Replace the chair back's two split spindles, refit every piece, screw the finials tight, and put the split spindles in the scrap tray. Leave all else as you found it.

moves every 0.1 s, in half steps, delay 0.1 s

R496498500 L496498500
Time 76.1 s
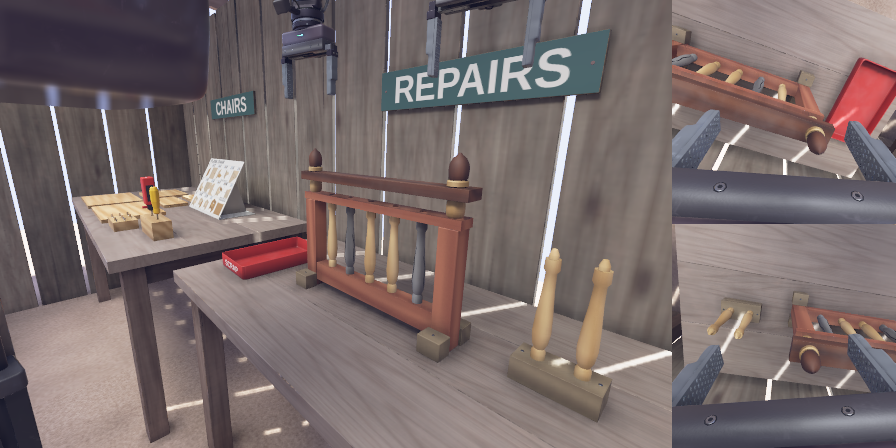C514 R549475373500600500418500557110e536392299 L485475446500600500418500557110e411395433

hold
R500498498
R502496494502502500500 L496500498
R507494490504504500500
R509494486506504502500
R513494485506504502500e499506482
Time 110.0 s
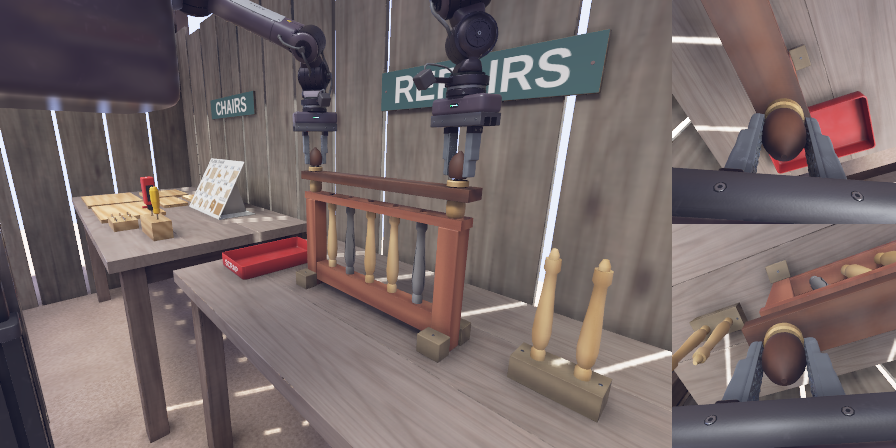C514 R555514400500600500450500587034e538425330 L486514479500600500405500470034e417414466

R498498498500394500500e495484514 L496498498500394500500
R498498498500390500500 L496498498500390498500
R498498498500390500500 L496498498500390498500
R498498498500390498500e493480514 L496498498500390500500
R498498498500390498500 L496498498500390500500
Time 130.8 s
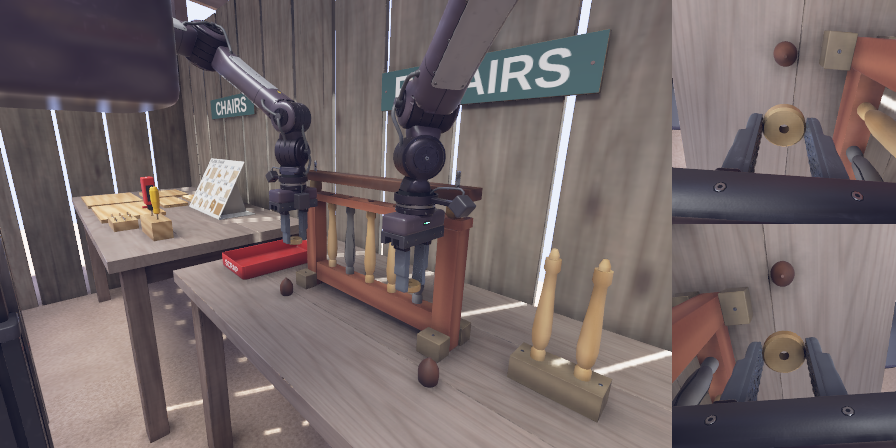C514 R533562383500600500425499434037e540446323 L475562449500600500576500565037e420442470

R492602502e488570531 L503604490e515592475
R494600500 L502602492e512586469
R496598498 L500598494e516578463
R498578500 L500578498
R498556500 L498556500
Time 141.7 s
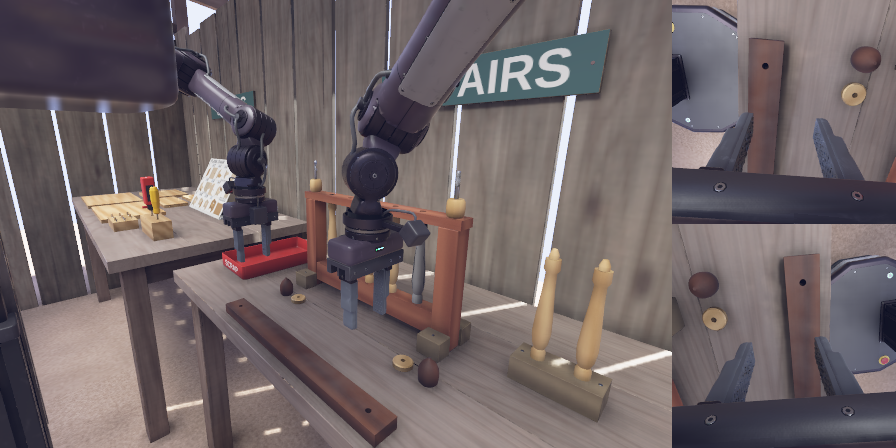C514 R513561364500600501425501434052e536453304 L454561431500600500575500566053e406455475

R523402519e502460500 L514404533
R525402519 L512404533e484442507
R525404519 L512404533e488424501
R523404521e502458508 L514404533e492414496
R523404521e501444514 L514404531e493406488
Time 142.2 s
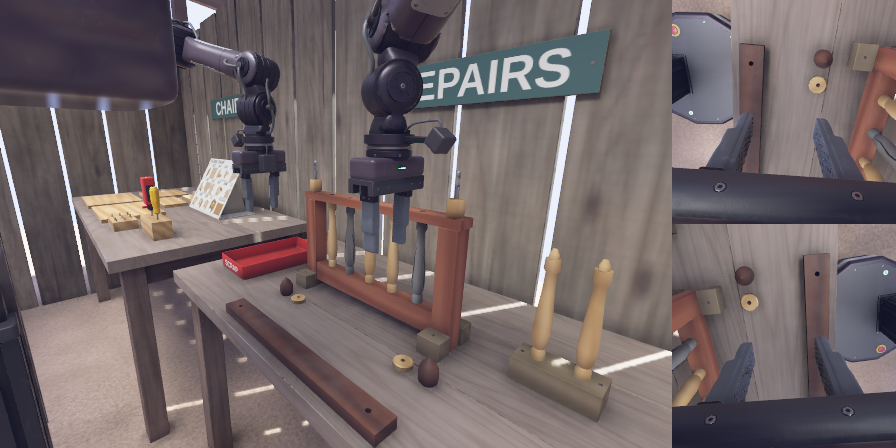C514 R520534370500600501425501434052e536442301 L458534440500600500575500566053e400438477

R527404524e499432518 L516406535e489410483
R533408526e495428522 L518410539e489418479
R542418536e494426532 L529420550e497438480
R553434545e493430546 L541434560e511462483
R567454556e497448558 L550454569e527480486
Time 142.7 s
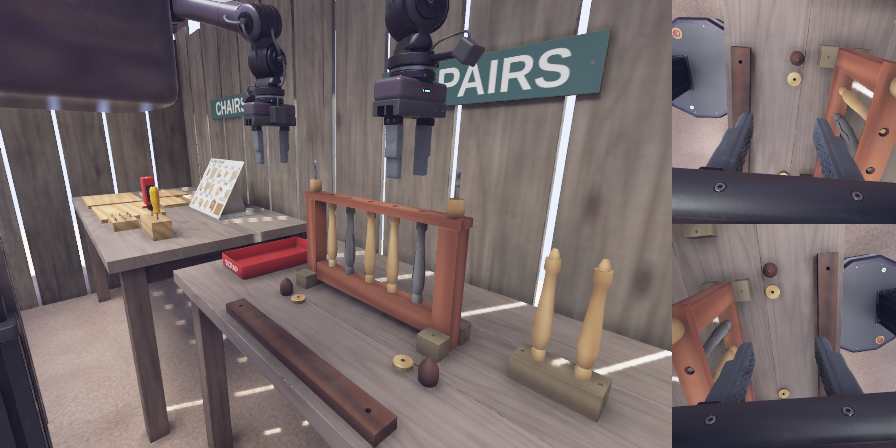C514 R529509377500600500425500434052e535424305 L464509451500600500576500566053e397415473

R573474562e502470568 L560474576
R574488564e504484574 L562490578
R571498560e502492576 L560498574
R557506549 L549506559
R540518534 L536516544
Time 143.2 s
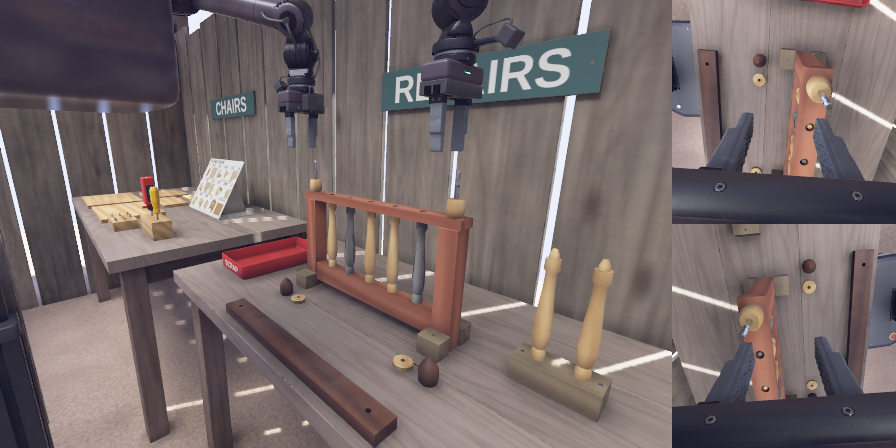C514 R549503394500600500425500434052e535416323 L480503472499600499576501566053e408413469

R523538521 L520538527
R509558511 L509558513
R504578504 L502578504
R500586500 L498588500
R498574498 L496576500
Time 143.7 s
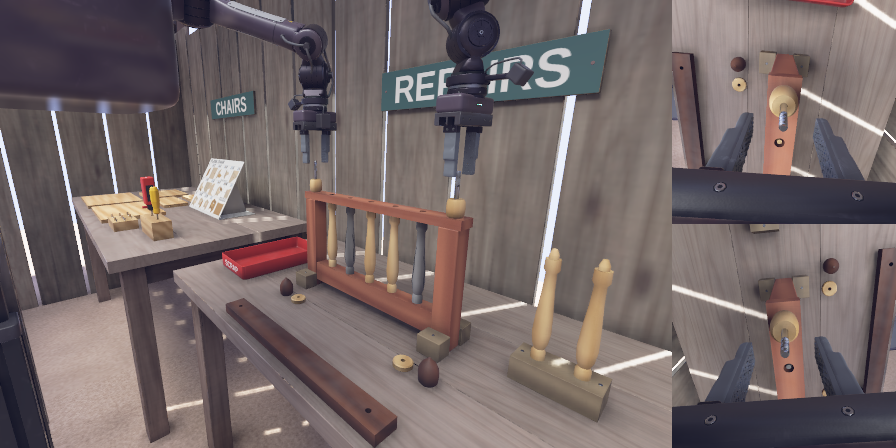C514 R556516400500600500425500434052e537422331 L487515479500600500576500565053e416421469

R496552498 L498554498
R496532498 L498532498
R496518498500500500460 L494518498500500498460
R496508498500500500460 L496508500500500498460
R496502500500500500460 L496504500500500500460
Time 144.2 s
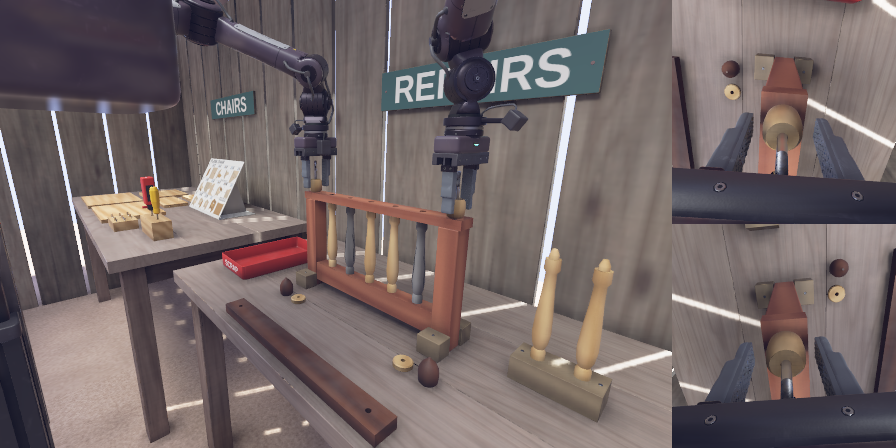C514 R556530400500600500425500434052e538428334 L487530479500600500576500566053e418429470

R498500500
R498498500500500500460 L498500498
R498498498500500500463 L498500498500500500462
R498498500
hold
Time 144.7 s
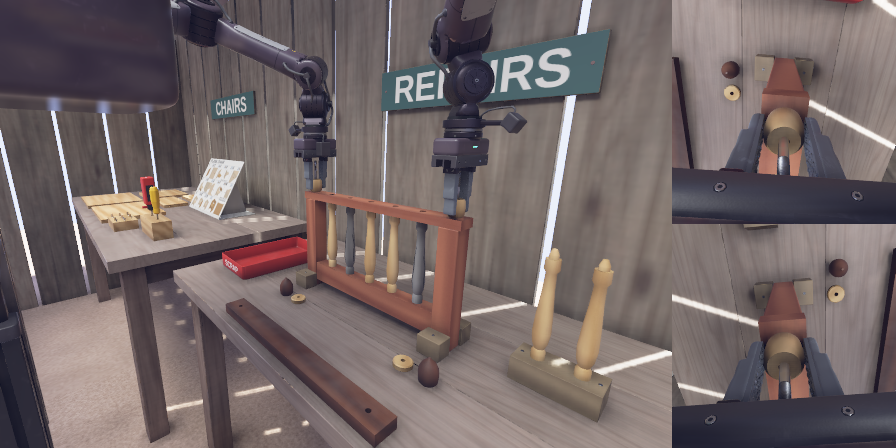C514 R556530400500600500425500434033e538429334 L486530479500600500576500566033e418429470

hold
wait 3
R498486500 L498486500
R498470500 L498470500
R498444500 L498444498
R498420500 L498420498
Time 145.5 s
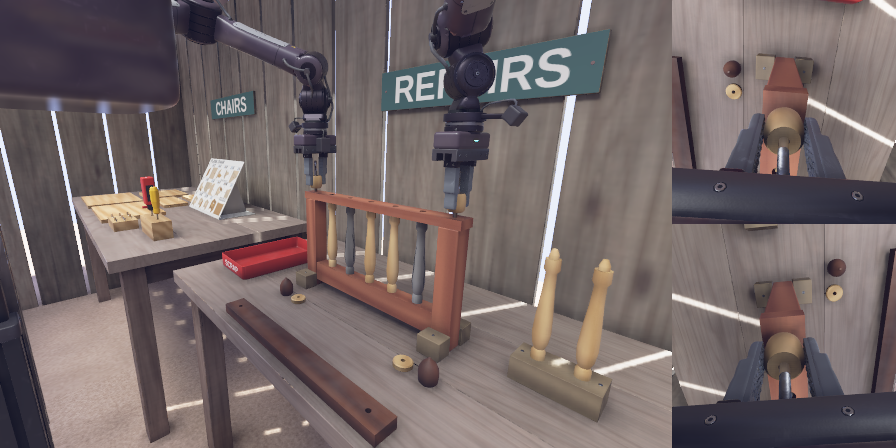C514 R556526400499600500425499434033e538428333 L486526479500600500576500565033e418428470

R498404500 L498402498
R498400500e488456495 L498398498
R494412498e488460497 L494412494
R486430493e486460497 L491432487500500500500e495456484
R471454482e487466487 L482456473e489458485
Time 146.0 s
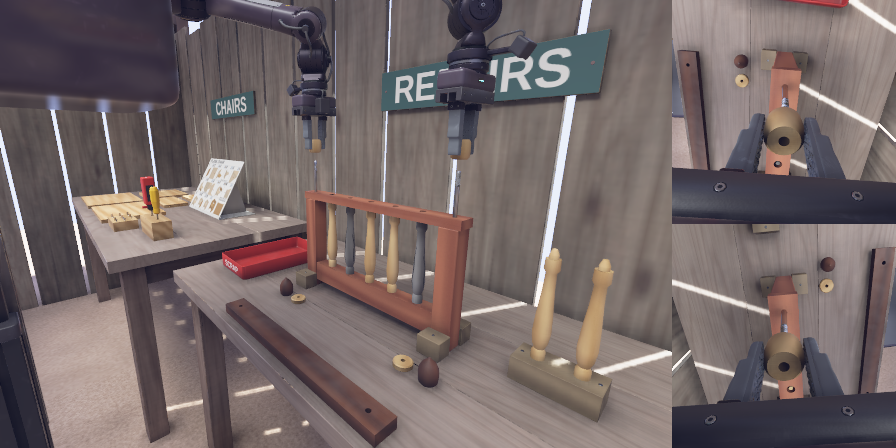C514 R555503399500600501425500434033e535417329 L486502478500600500576500565033e414416468

R453472473e492480473 L471476454e478474497
R432490460e498496460 L456492431e469490508
R420502455e501504456 L451502419e467498510
R424518460 L456518421
R436536468 L468538432
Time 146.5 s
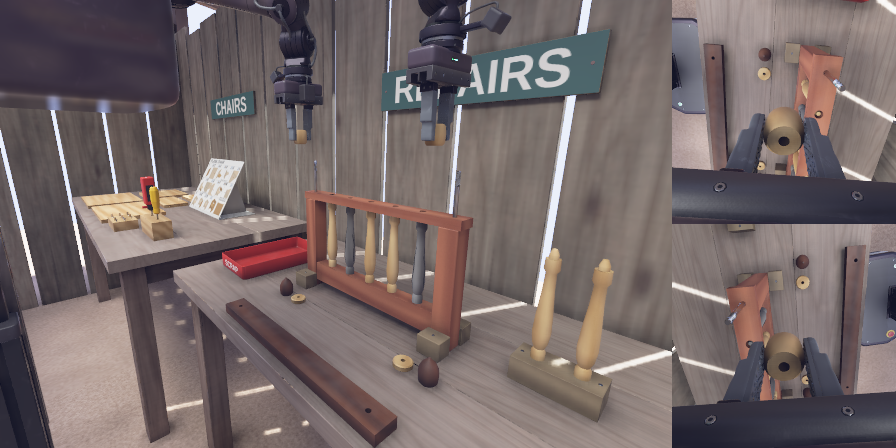C514 R539499390500600500425500434033e534413319 L477499462500600501576499565033e405409468

R453560483 L485562449
R468578496 L500580462
R480592505 L508592470
R483598509 L511596477
R485598509 L513598477
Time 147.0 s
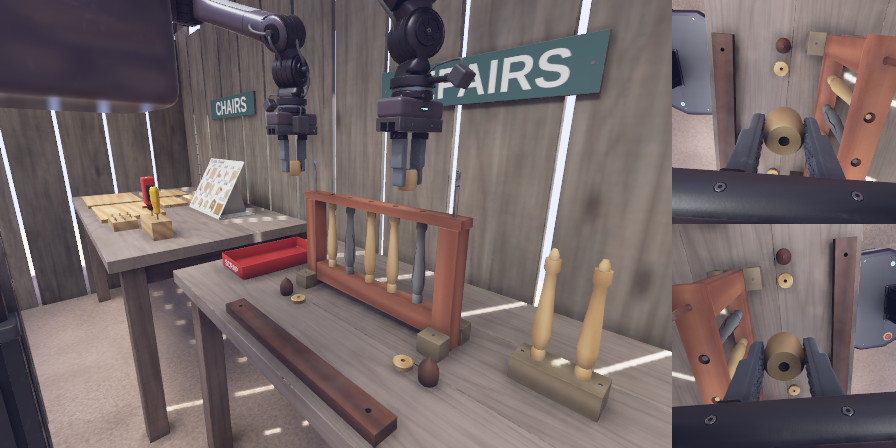C514 R530519388500600499425499434033e536421319 L475519450499600500576500565033e410418470

R486596507 L511598477
R486598507 L511598479
R485600509e508574537 L513598479
R485598509 L513598479
R487598509 L513596479e543560478
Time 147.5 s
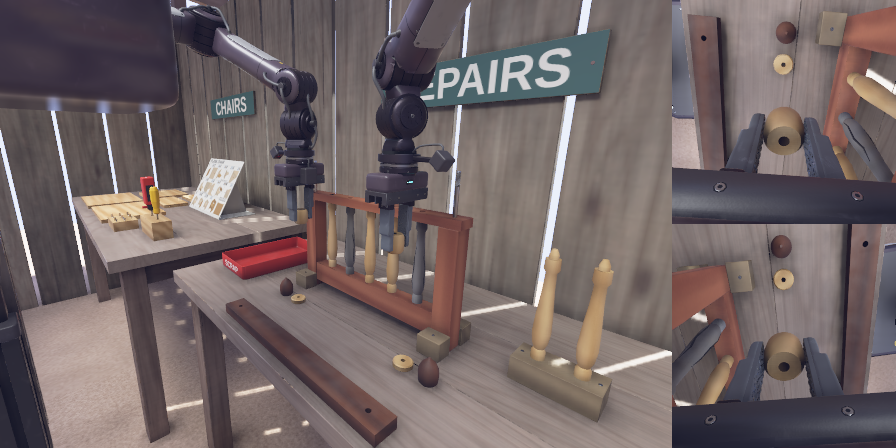C514 R526547390499600499425499434033e539436329 L480547444500600500576500565033e422435469

R487598509e496566538 L511598479e540564472
R485598509e490576531 L513598479e534576472
R485598509 L513598479e524590469
R487598509 L511596483e516590467
R492596506 L505596488e512584463
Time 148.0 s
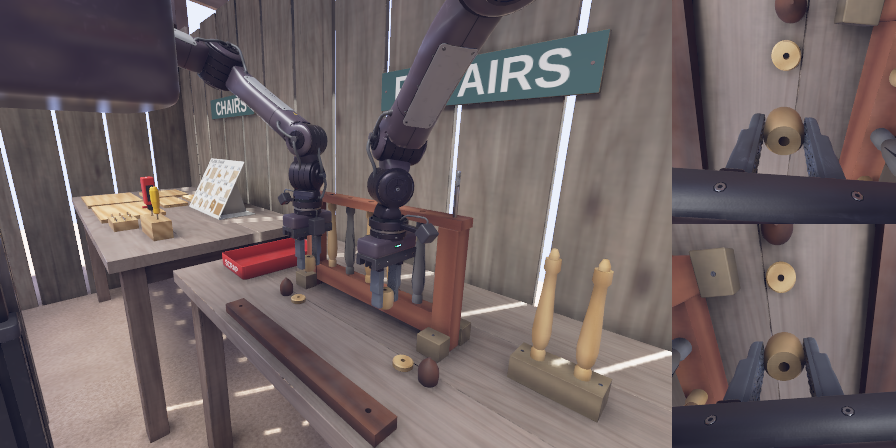C514 R523575393499600500425499434033e538454338 L484575438500600500576500565033e431455462

R494588504e477564525 L502592494e506580460
R496570500e477562511 L498574496e504564466
R496550498 L496552498
R498530498 L498530500
R498518500500500498519 L498520500500500500519
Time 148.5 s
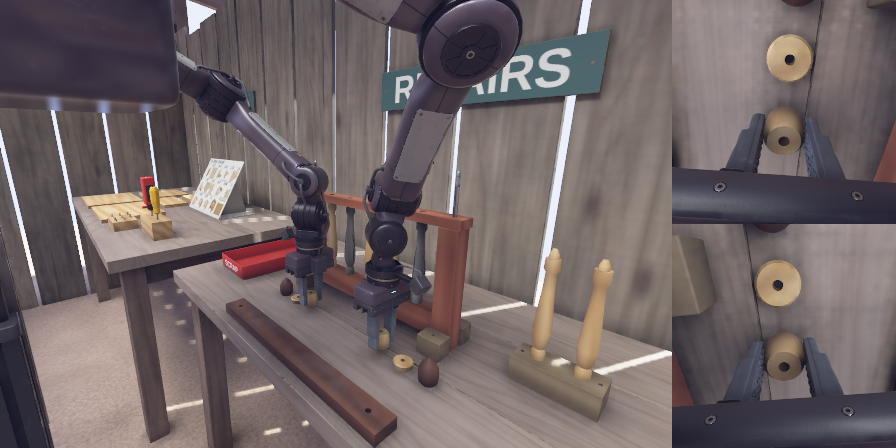C514 R522595394500600500425500434033e532470344 L485595437500600500576500565033e433473453

R500508500 L498510502
R498504500
hold
R498498500 L498500500
L498500500
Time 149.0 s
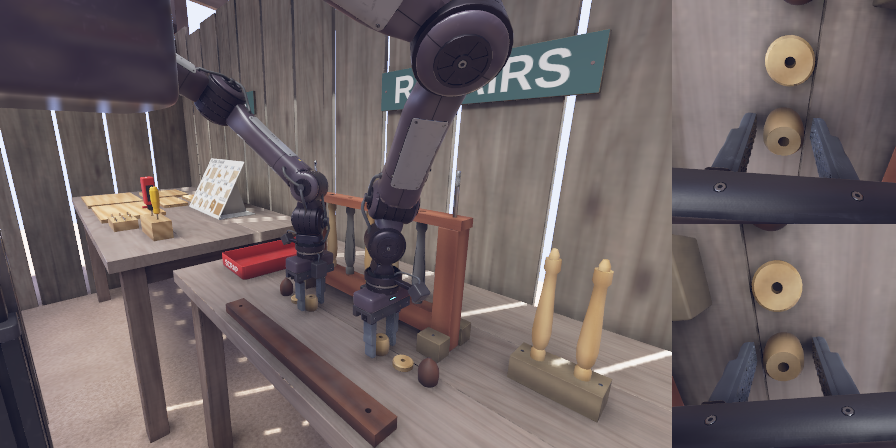C514 R522598394500600500425500434052e531472345 L485597437500600500576500566052e433475451

hold
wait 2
R498486500 L498486500
R498472500 L498470500
R498448500 L496446500
R498426498500500500508 L494426502500500500508
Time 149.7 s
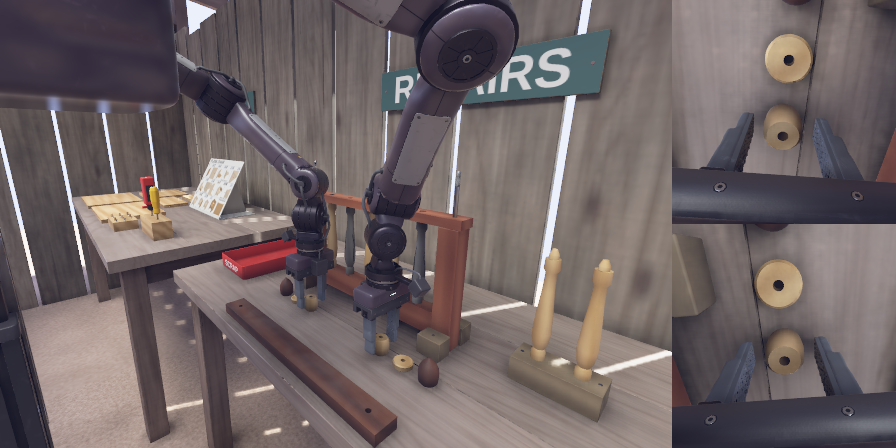C514 R523595394500600500425500434052e532470344 L485594437500600500576500565052e433474453

R500410496 L494410508
R502402496e521442475 L489402511e484440537
R504398496e517440475 L485400515e480434537
R506400496e514448473 L485402519
R506400494e509452475 L485402521
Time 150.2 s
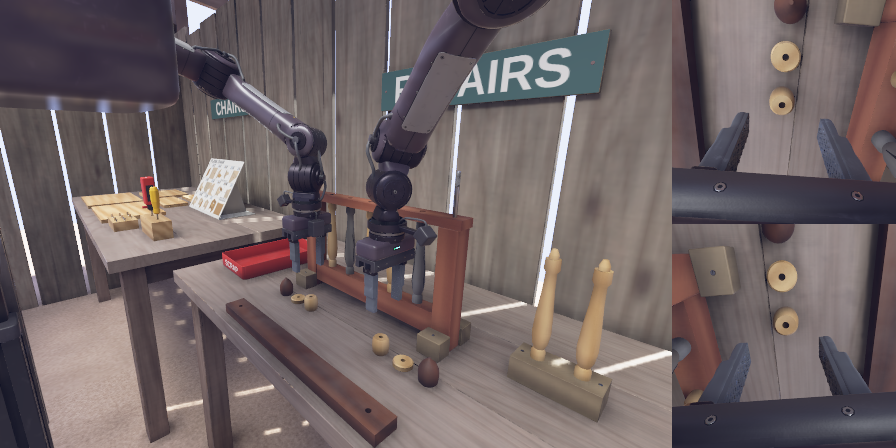C514 R524570393500600500425501434060e538456335 L483570439500600500576500565060e427458464

R506400494e507452474 L485400519
R504400494e505452474 L483402519
R506400494e503454476 L483402519
R508402498e499458480 L487402521
R512408503e499452490 L491408525e478444507
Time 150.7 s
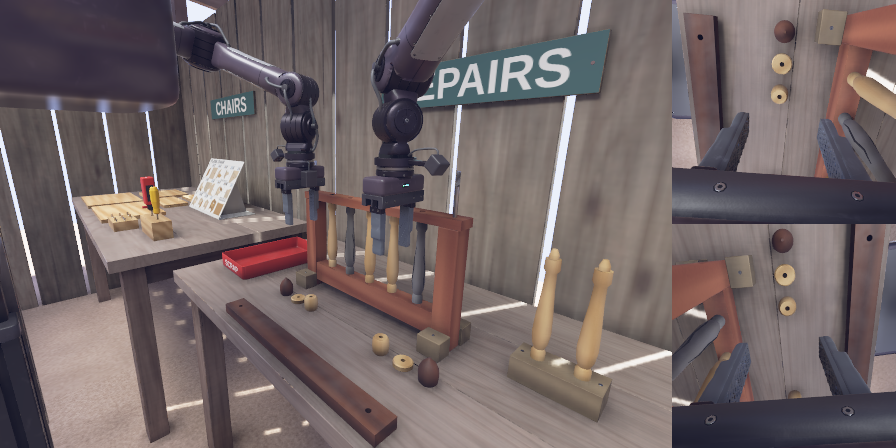C514 R526543392500600500425501434060e540442326 L479543445500600500576500565060e418441471

R523424511e496450504 L502424536e488444499
R539442522e495450520 L517442549e498456494
R556464537e494460538 L532464562e515478489
R567482548e493478550 L544482571e529492486
R565494550e495496552 L548494571
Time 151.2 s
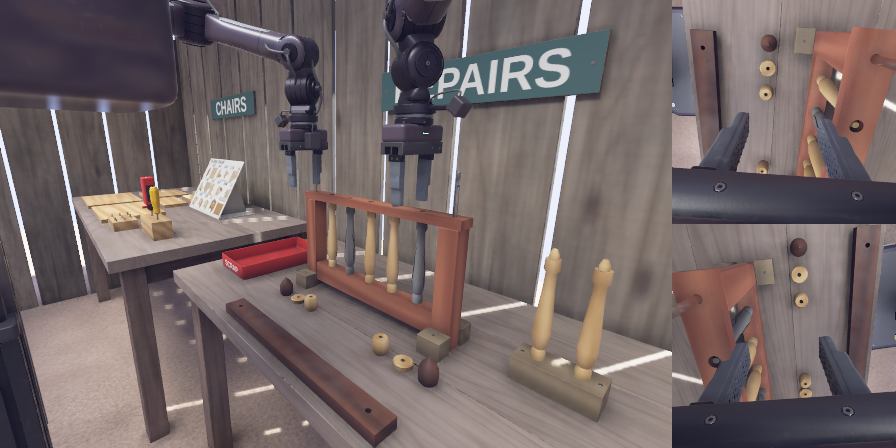C514 R535524397500600500425500434060e539429328 L482524456500600500576500565060e415429471

R556502543e495504550 L543502561
R538518528e496512542 L528518540
R521532515e498520530 L515530523
R506540506e499522526 L505540510
R500540502e501528514 L500542502
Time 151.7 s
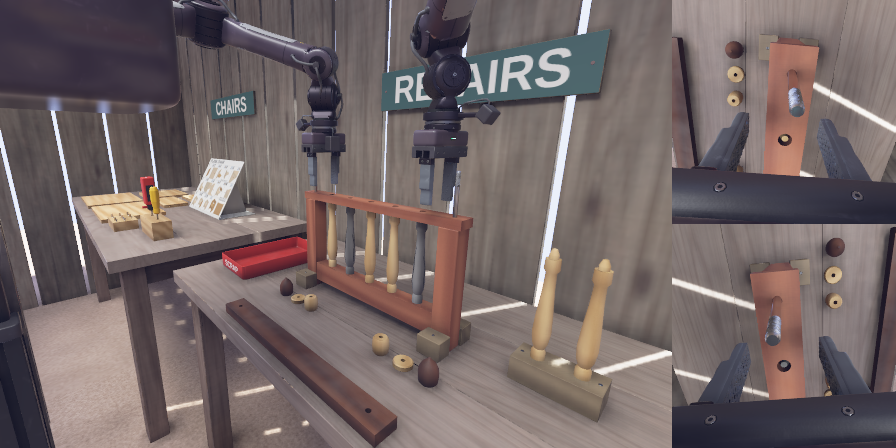C514 R549529407500600500425500434060e538432339 L493529471500600500576500565060e424433467

R498532498 L496534500
R498520500500500500460 L498520498500500498460e504524500
R498510500502500500460 L496510498500500498460
R496504498500500500460 L496504500500500500460
hold
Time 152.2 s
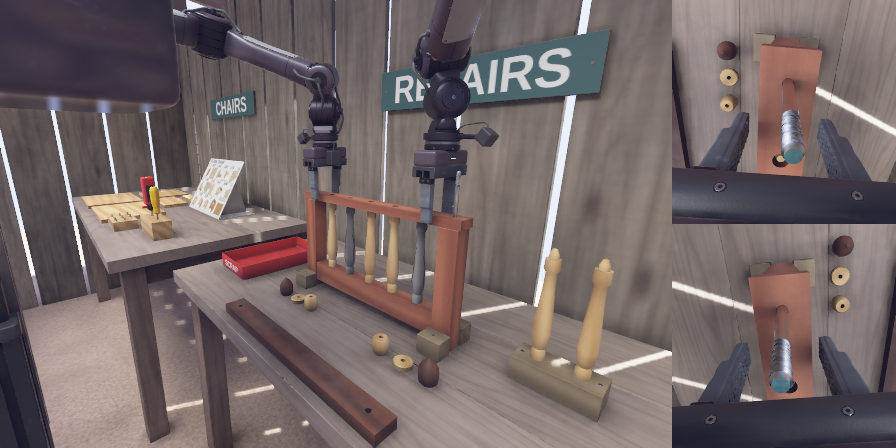C514 R549536407500600500425500434060e538435340 L493536471500600500576500565060e424437468

R496498498500500500460 L496500498500500500460
R498498500500500498490 L498500500502500500490
R498498500500500500490 L496500500502500500490
R498498500500500500490 L496500500500500500490
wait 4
R498484500 L498486500
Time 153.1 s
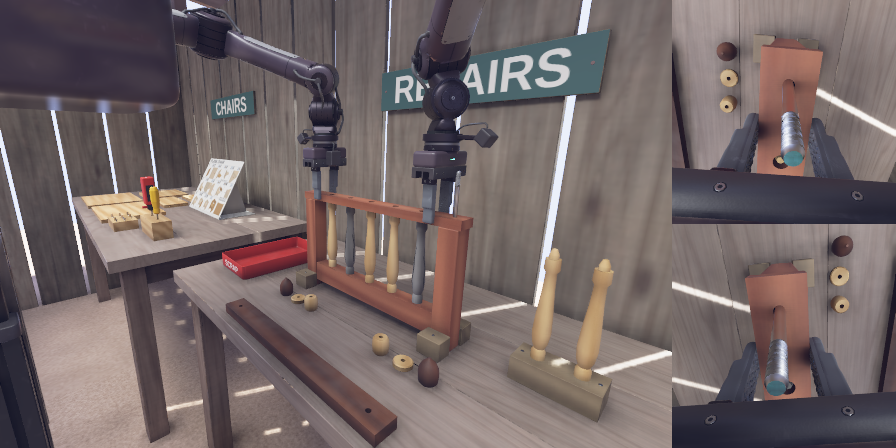C514 R549536407500600500425500434041e538435340 L493536471500600500576500565042e424437468

R498468500 L498468500
R498440500 L496440500
R498416500 L498416498
R498398498e492446494 L498400498e495436490
R498392500e486432497 L496394498e495422482
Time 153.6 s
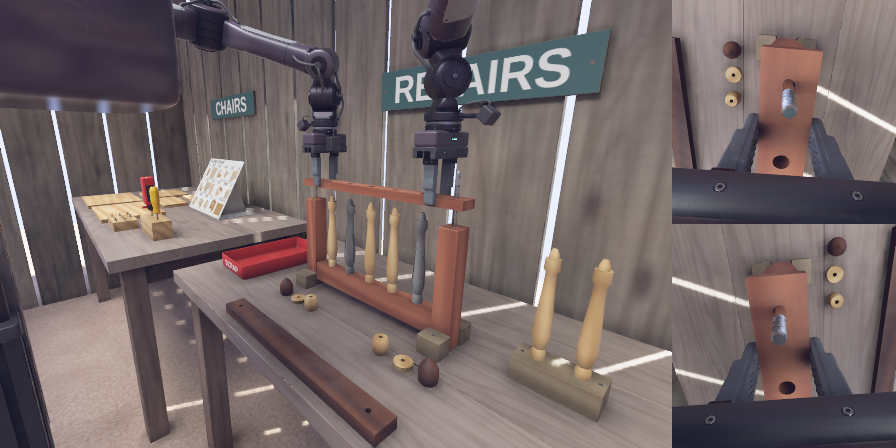C514 R549525407500600500425500434041e538431338 L493524471500600500576500565042e422431468

R496400498e480430501 L494400498e497426478
R492414494e482442497 L492414494e495438478
R483438483e485456487 L481438483e489452485
R470462470e489468475 L468462470e478468497
R451482451e497484456 L451482451e463484510
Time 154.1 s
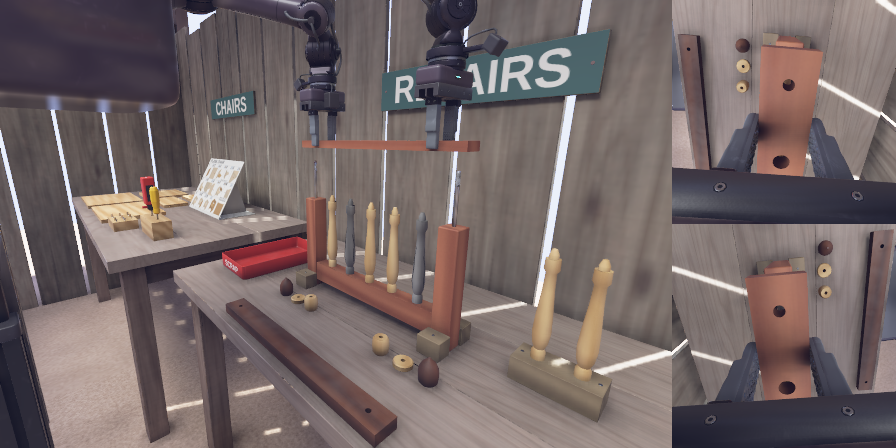C514 R548501406500600500425500434041e534414334 L491500469500600500576500566042e418412464

R436496434e501498440 L436496436e455492517
R428510428500500500500e504510438 L428510430e457502520
R432522430e505518444 L432522432e465510518
R445546441e506526458 L443546443e481522517
R461568454 L458570456e497532516
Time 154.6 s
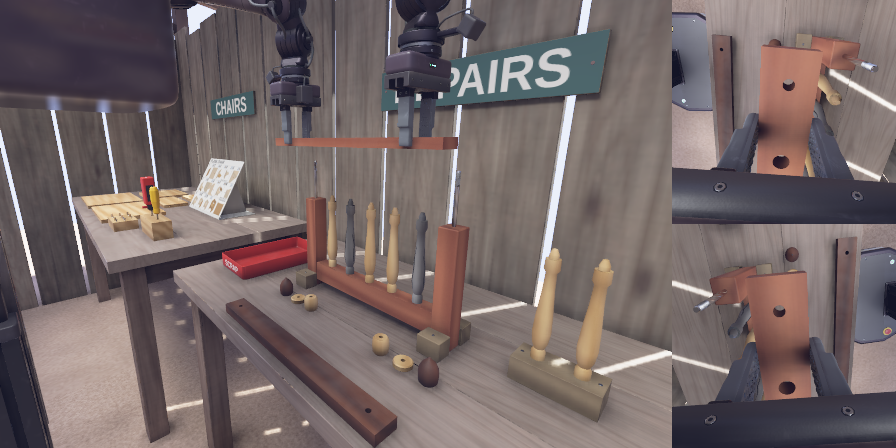C514 R531501389500600500425501434041e534414317 L476501453500600501576499566042e406410468

R474588468 L474590468
R483600477 L483600477
R487604479 L487606481500500500500
R489602481e516570505 L487604481
R487602481e514584501 L487604481
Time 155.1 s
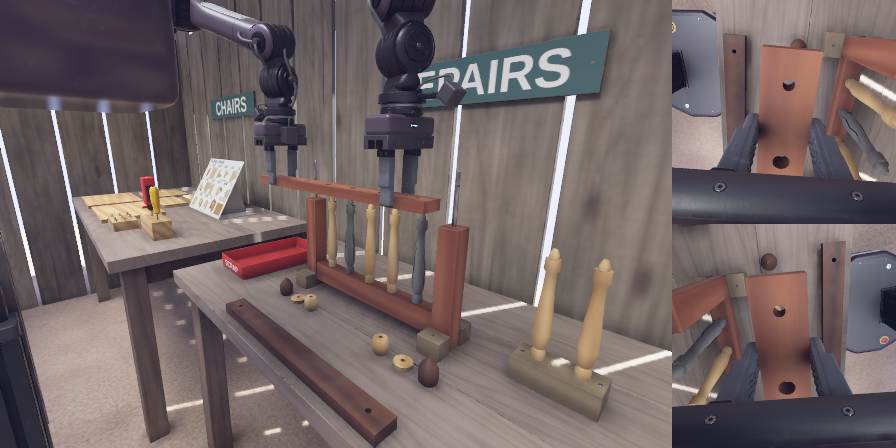C514 R525525380500600500425500434041e537424314 L469525444500600500576500566042e409422472

R487604479e510572503 L487602481
R489602481 L487602481
R489602481 L489604481
R487604481e500568508 L487606483e512592495
R489602483e498570508 L487604485e509592490
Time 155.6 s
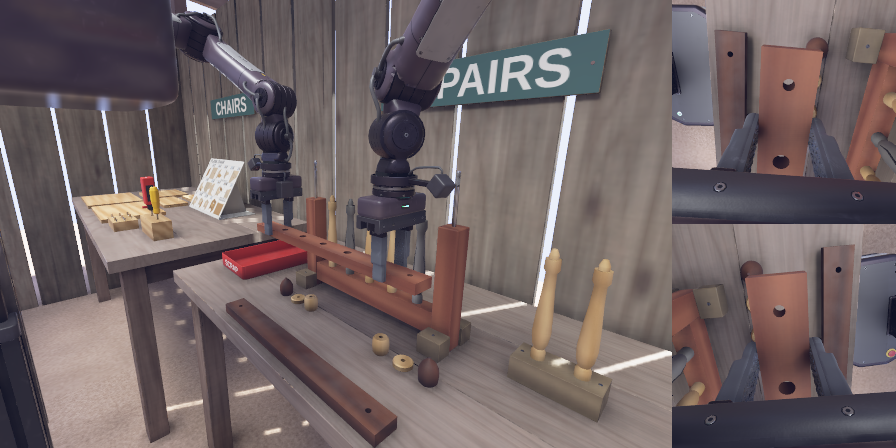C514 R522554375500600500425500434041e539442317 L466554439499600500575500566042e417439472

R489602483e495560518 L487602483
R491600483e491560518 L489600485e509580480
R493602488e487566517 L493602490e501588478
R494596494e487560525 L494598496
R496578498 L496578500e499560476
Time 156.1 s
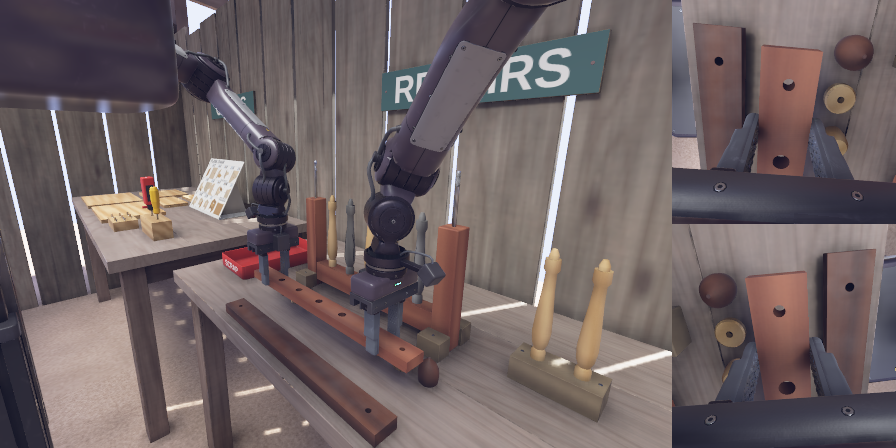C514 R520583371500600500425500434041e538461320 L464583435499600500576500566042e419463467

R498556500 L496556502
R498534500 L498536502
R500520500500500500519 L498522502500500498519
R500510500 L498510502
hold
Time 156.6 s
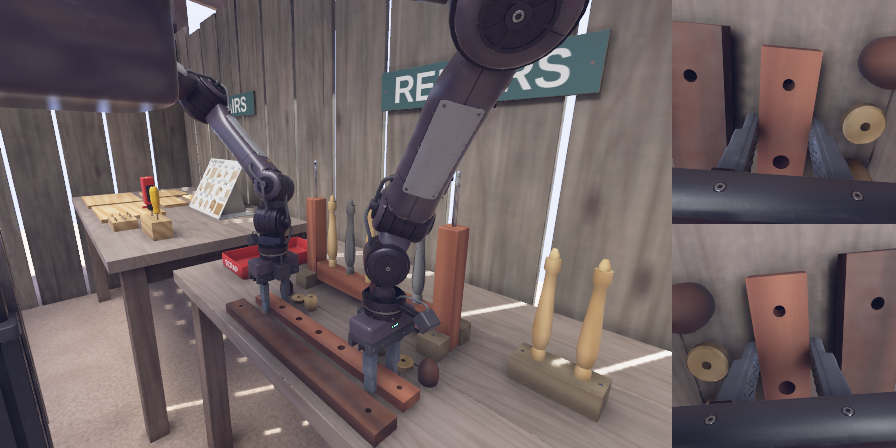C514 R520598370500600500425500434041e535469325 L464598434500600500576500566042e420474462

R500498500
hold
L498500500
L498500500
hold
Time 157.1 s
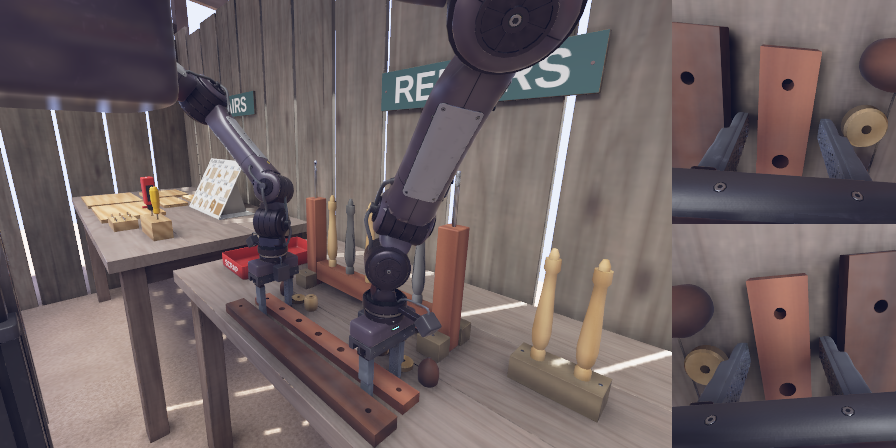C514 R520598370500600500425500434060e535470326 L464598435500600500575500566061e420474462

hold
R498486500 L498488500
R498470500 L498474500
R502444500 L500452500
R504422498500500500480 L500434498500500500480
